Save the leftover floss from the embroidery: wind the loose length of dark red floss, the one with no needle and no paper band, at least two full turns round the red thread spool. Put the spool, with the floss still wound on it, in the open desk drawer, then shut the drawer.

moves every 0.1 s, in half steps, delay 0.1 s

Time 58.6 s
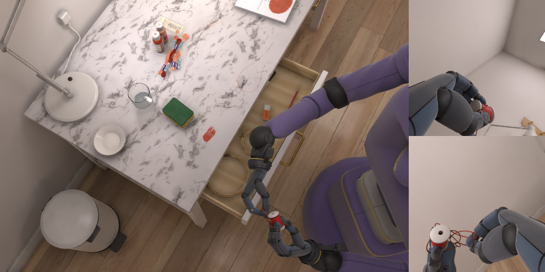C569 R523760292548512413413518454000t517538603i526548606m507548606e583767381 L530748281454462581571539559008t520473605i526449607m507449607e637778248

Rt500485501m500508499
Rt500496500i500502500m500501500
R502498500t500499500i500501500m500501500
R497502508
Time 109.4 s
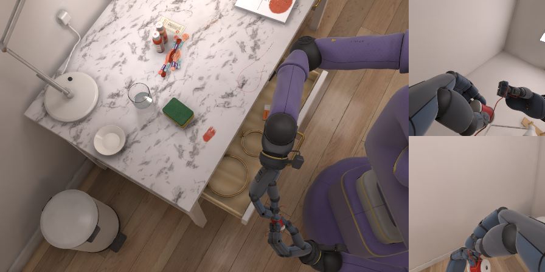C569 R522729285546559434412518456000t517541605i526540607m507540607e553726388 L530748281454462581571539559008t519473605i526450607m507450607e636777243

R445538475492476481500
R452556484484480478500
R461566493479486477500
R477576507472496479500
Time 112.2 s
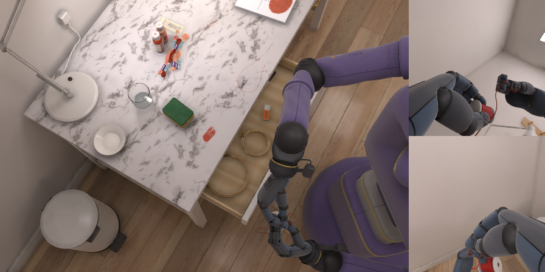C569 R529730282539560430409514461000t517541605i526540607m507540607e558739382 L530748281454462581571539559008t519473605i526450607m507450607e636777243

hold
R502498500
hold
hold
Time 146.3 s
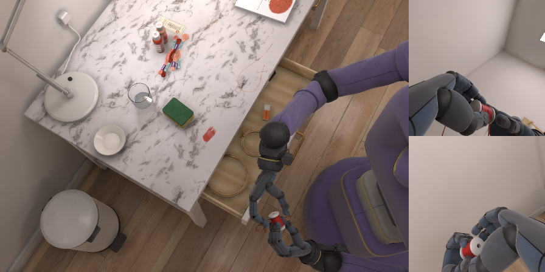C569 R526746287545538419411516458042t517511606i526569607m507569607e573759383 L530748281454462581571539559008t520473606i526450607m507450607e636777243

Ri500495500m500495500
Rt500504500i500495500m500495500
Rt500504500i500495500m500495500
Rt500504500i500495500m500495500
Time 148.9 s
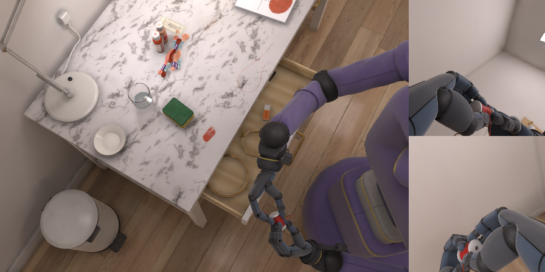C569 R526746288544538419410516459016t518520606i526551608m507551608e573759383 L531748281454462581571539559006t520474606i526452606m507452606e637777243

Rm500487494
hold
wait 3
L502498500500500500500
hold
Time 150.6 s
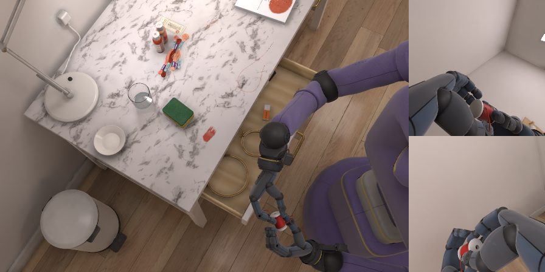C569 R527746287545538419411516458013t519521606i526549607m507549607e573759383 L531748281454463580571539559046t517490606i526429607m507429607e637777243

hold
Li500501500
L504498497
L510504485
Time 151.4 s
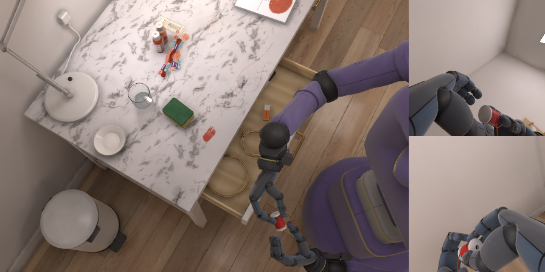C569 R526745288545538419411516458013t519521606i526549607m507549607e573759383 L536752271454462581571540559045t516490606i526430607m507430607e641778237

R486484537502502500500 L528518455
R487488555508504501500 L523516462
R496494566514508502500 L517510472
R509504576522514501500 L515508480
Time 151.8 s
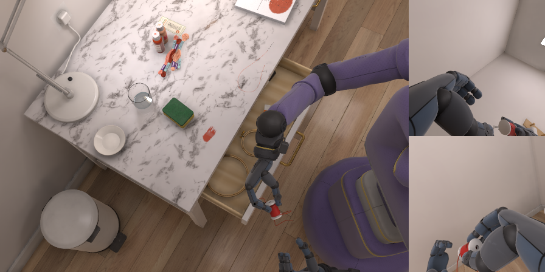C569 R524744298542543420409518462013t519521606i526549607m507549607e573757390 L539756264454462581571540559045t516490606i526430607m507430607e646777232

R519514581528518501500 L512504485
R520516583530520504500
R520516583530520504500 L502498498
R518516583530518502500
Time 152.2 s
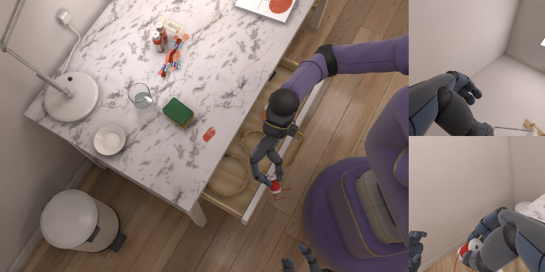C569 R527748316530560426405523479013t519521606i526549607m507549607e577754405 L541757262454462581571540559045t516490606i526430607m507430607e647777230

R520518583530518502500
R521518581530518502500
R521516581530518502500
R519516581530518502500
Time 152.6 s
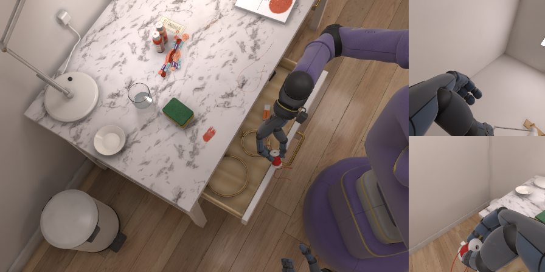C569 R531752334520575437403524498013t519521606i526549607m507549607e582748419 L541757263454462581571540559045t516490606i526430607m507430607e647777230

R519518581530518504500
R521518581530518504500
R521518581530520502500
R519516579530520502500
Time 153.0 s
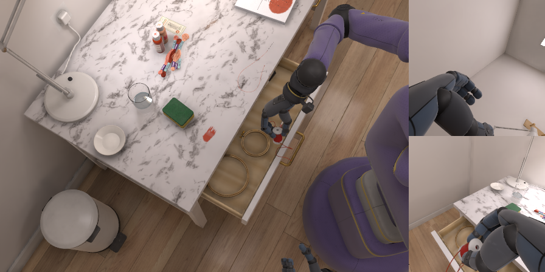C569 R534757352511588453404520516013t519521606i526549607m507549607e589741430 L541757263454462581571540559045t516490606i526430607m507430607e647777230

R519518579530518502500
R521518579530518502500
R521518581530520502500
R519518581530520502500
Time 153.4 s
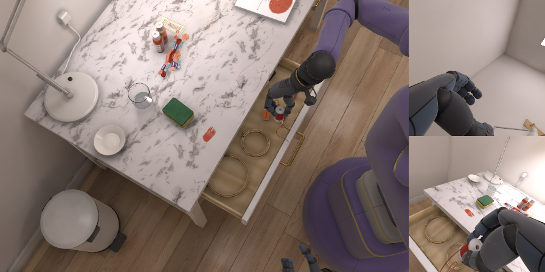C569 R538762372504597475408513536013t519521606i526549607m507549607e595732439 L541757263454462581571540559045t516490606i526430607m507430607e647777230

R519518579532518502500
R521522577532518502500
R521528575528518503500
R520540567520514502500
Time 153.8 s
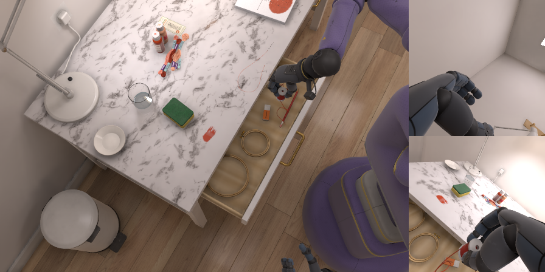C569 R541767387500600494412503548013t519521606i526548607m507549607e600721445 L541757263454462581571540559045t516490606i526430607m507430607e647777230

R523556559512508501500
R524572551506504501500
R525580547
R525584543
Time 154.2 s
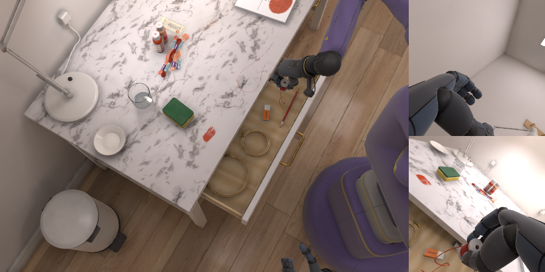C569 R546782399499600500414499551013t519521606i526548607m507549607e602708447 L541757263454462581571540559045t516490606i526430607m507430607e647777230

R523584541
R523586541
R522584537
R517578524
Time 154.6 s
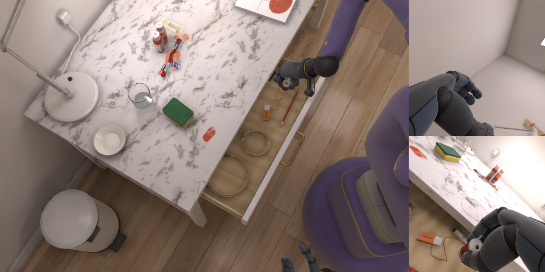C569 R550801408500600500414499551012t519521606i526548607m507549607e605714448 L541757263454462581571540559045t516490606i526430607m507430607e647777230

R510568513
R505556505
R502542500500500500500
R500532498
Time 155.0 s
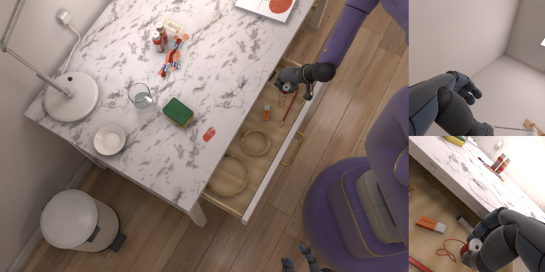C569 R551814410500600500414500551012t519521606i526548607m507549607e611727446 L541757263454462581571540559045t516490606i526430607m507430607e647777230

R500522498
R502510498
hold
hold
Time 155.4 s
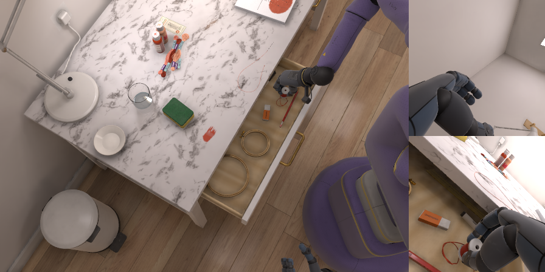C569 R551818410500600500414500551012t519521606i526548607m507549607e612730445 L541757263454462581571540559045t516490606i526430607m507430607e647777230

hold
hold
L502498498
L502498496
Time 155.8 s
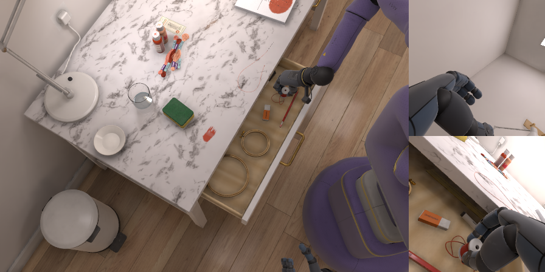C569 R551818410500600500414500551012t520521606i526548607m507549607e612730445 L541757263454462581571540559045t516490606i526430607m507430607e647777230

hold
hold
hold
hold
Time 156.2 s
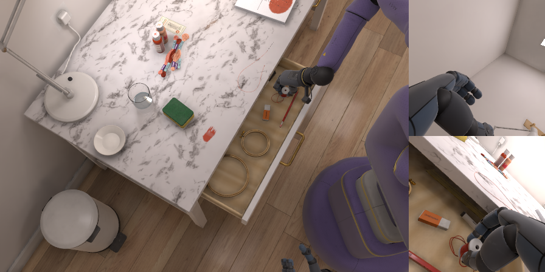C569 R551818410500600500414500551012t520521606i526548607m507549607e612730445 L541757262454462581571540559045t516490606i526430607m507430607e647777230

hold
hold
hold
hold
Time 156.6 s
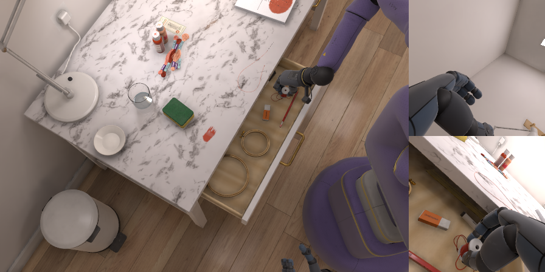C569 R551818410500600500414500551012t520521606i526548607m507549607e612730445 L541757262454462581571540559045t516490606i526430607m507430607e647777230

hold
hold
hold
hold
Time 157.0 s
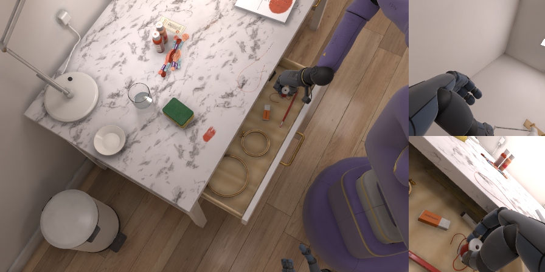C569 R551818410500600500414500551012t520521606i526548607m507549607e612730445 L541757262454462581571540559045t516490606i526430607m507430607e647777230

hold
hold
hold
hold
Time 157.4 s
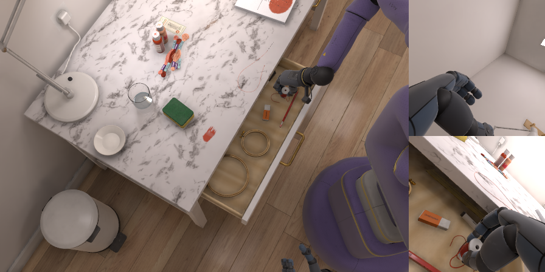C569 R551818410500600500414500551012t520521606i526548607m507549607e612730445 L541757262454462581571540559045t516490606i526430607m507430607e647777230

hold
hold
hold
hold
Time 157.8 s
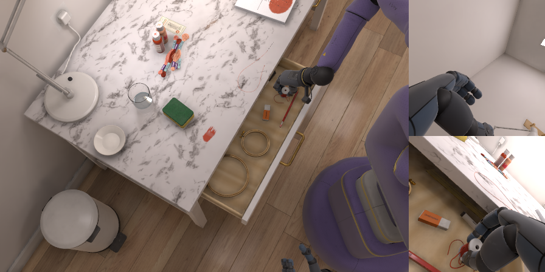C569 R551818410500600500414500551012t520521606i526548607m507549607e612730445 L541757262454462581571540559045t516490606i526430607m507430607e647777230

hold
hold
hold
hold
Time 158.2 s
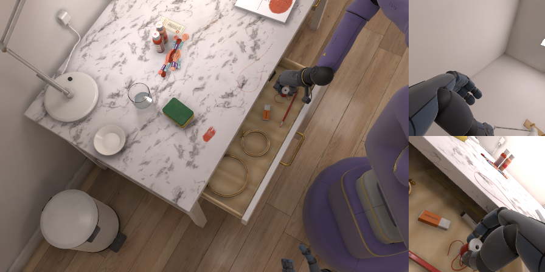C569 R551818410500600500414500551012t520521606i526548607m507549607e612730445 L541757262454462581571540559045t516490606i526430607m507430607e647777230

hold
hold
hold
hold
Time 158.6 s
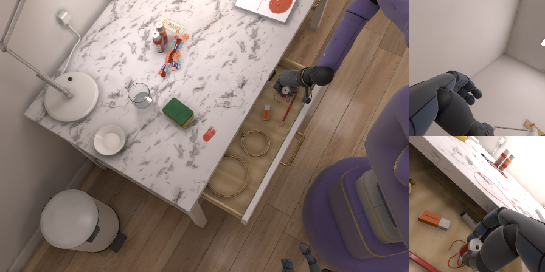C569 R551818410500600500414500551012t520521606i526548607m507549607e612730445 L541757262454462581571540559045t516490606i526430607m507430607e647777230

hold
hold
hold
hold
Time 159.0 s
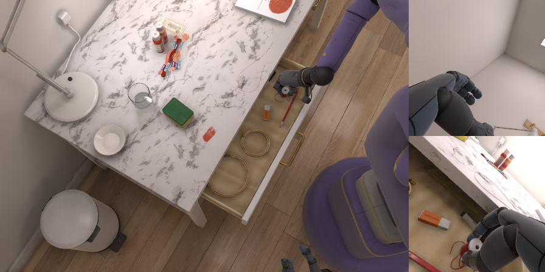C569 R551818410500600500414500551012t520521606i526548607m507549607e612730445 L541757262454462581571540559045t516490606i526430607m507430607e647777230

hold
R502498500
R502502498
R502508498
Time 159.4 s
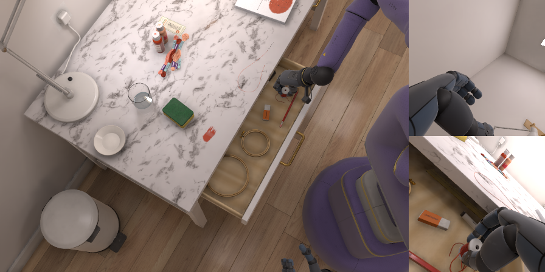C569 R551818410500600500414500551012t520521606i526548607m507549607e612731445 L541757262454462581571540559045t516490606i526430607m507430607e647777230

R500508498
R500508500
R502508500
R502508498
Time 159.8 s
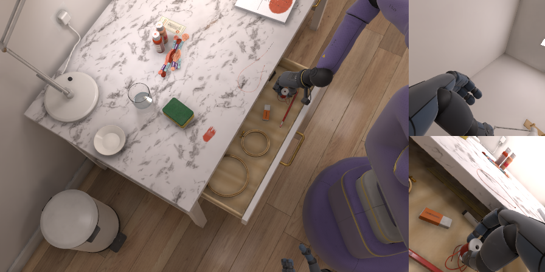C569 R551821410500600500414500551012t520521606i526548607m507549607e613733444 L541757262454462581571540559045t516490606i526430607m507430607e647777230

R502508498
R500508498
R500508498
R502508500
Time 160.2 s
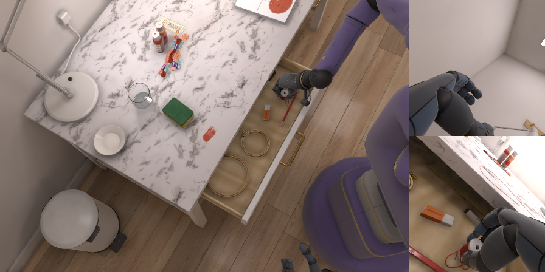C569 R551823410500600500414500552012t520521606i526548607m507549607e614736443 L541757262454462581571540559045t516490606i526430607m507430607e647777230

R502508500
R502508500
R502494500
R502490498
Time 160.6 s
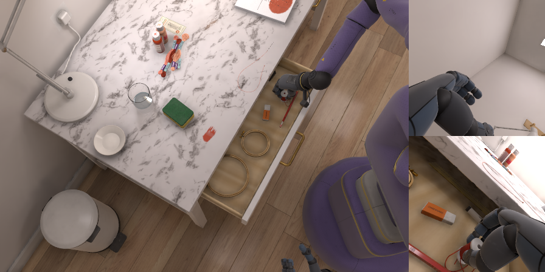C569 R551824410500600500414500551007t520523605i526546606m507546606e614737443 L541757262454462581571540559045t516490606i526430607m507430607e647777230

hold
hold
hold
R502496500
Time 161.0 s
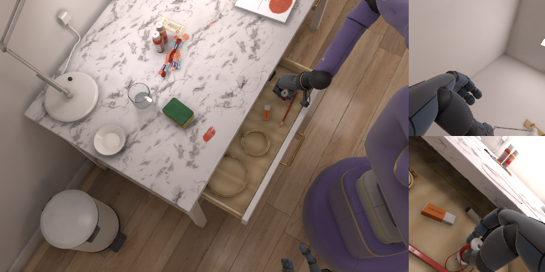C569 R551824410500600500414500551007t520523605i526546606m507546606e614736443 L541757262454462581571540559045t516490606i526430607m507430607e647777230

Rm500493497
Rt498513497i500496497m500500499
Rt497500499i500511500m500512500
Rt496492500i500519500m500515500
Rt496490500i500519500m500518500
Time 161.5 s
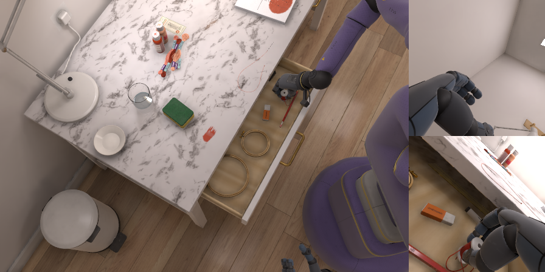C569 R551824410500600500414500552014t519523605i526552606m507552606e614736443 L541757262454462581571540559045t516490606i526430607m507430607e647777230

Rt498490501i500512500m500513500
Rt499496500i500505500m500505500
Rt500499500
hold
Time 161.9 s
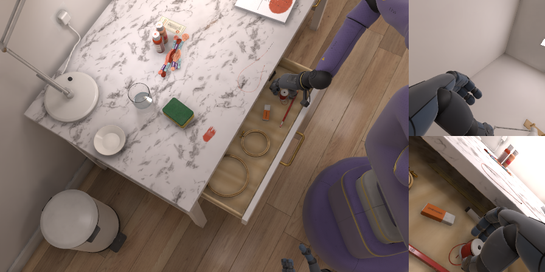C569 R551824410500600500414500552038t516514606i526567607m507567607e614736443 L541757262454462581571540559045t516490606i526430607m507430607e647777230

hold
R502492498
R502478498
R502460500
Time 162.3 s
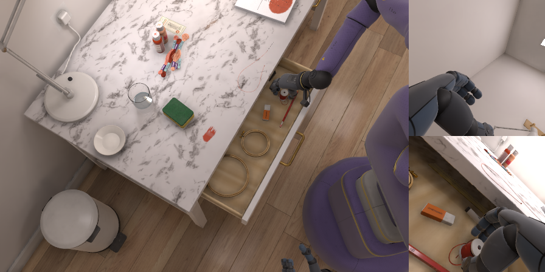C569 R551823410500600500414500552037t516514605i526567607m507567607e614735443 L541757262454462581571540559045t516490606i526430607m507430607e647777230

R502444500
R502436500
R502442500
R504454500
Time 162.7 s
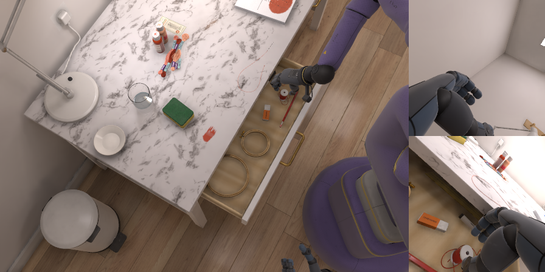C569 R551812410500600500414499551037t516514605i526567607m507567607e610723447 L541757262454462581571540559045t516490606i526430607m507430607e647777230

R504464500
R502472500
R502484500
hold
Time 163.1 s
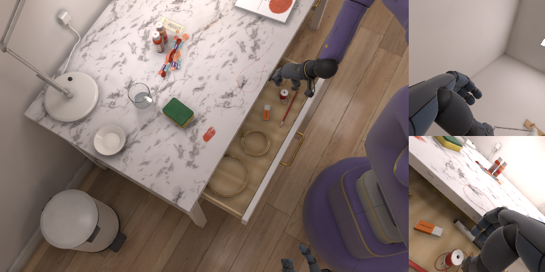C569 R551805410500600500414500551037t516514605i526567607m507567607e607716448 L541757262454462581571540559045t516490606i526430607m507430607e647777230

hold
R504496498t500502500i500499500m500499500
R515486492500498502500t500505500i500495500m500495500
R528478481502496504500t500505500
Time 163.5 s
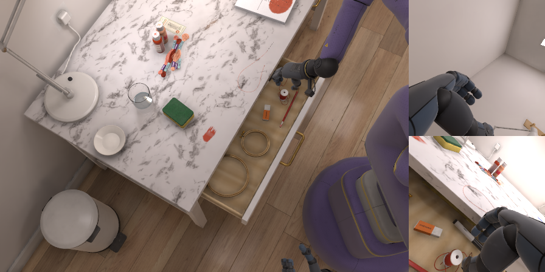C569 R552804409499600500414499551034t517516606i526565607m507565607e606715448 L541757262454462581571540559045t516490606i526430607m507430607e647777230

R544484469505490511500t500505500i500495500m500495500
R555492458508484519500t500504500i500495500m500495500
R562496449509480523500t500504500i500495500m500495500
R567498444509478527500t500504500i500495500m500495500
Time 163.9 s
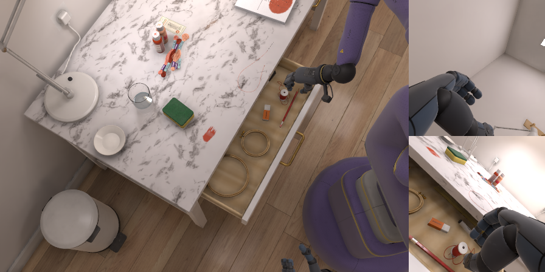C569 R562802401487599505410487541023t517521606i526559607m507559607e611719448 L541757262454462581571540559045t516490606i526430607m507430607e647777230

R571498444509478527500t500504500i500495500m500495500
R569498444509478527500t500504500i500495500m500495500
R563504443509478527500t500504500i500495500m500495500
R555512442509478527500t500504500i500495500m500495500e562564473
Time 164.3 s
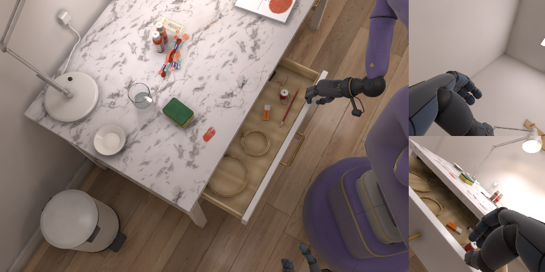C569 R576803390467594508409466525012t517525606i526553607m507553607e625733445 L541757262454462581571540559045t516490606i526430607m507430607e647777230

R540528438506484519500t500505500i500495500m500495500
R522544436503492510500t500505500i500495500m500495500
R504560434t500505500i500495500m500495500
R494568433500498502500t500505500i500496500m500496500
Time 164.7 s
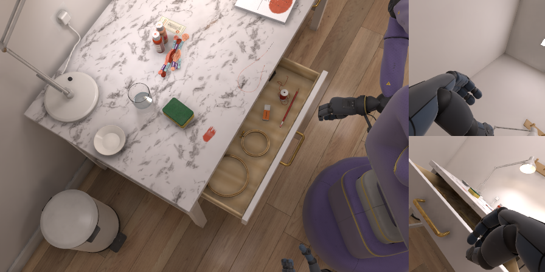C569 R582813377458590508411457517001t517531606i526547607m507547607e636749435 L541757262454462581571540559045t516490606i526430607m507430607e647777230

R484568430t500505500
R478562429t500501500e496570429
R470546428t500506498i500495498m500497499
R464532429t501513495i500491496m500495498
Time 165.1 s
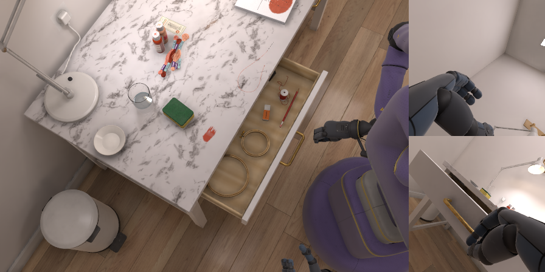C569 R577826361458590508411457516000t517534606i526544607m507544607e637764420 L541757262454462581571540559045t516490606i526430607m507430607e647777230

R464520447t502519492i500487493m500493497
R467512470t501512496i500492496m500496498
R473504493t500503499i500498499m500499500
R475498507t500501500i500499500m500501500
